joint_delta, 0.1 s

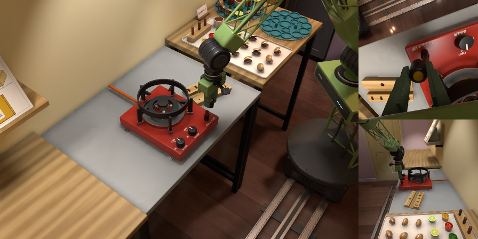R joints -14 33 101 0 46 -113, 814 189 946, 0 0 -100, 80 60 -1, 28. Torso joints 545. Base. Camera 1143 1233 1998, -13 -68 -72, -98 19 0

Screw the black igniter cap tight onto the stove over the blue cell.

R496512485504502467494
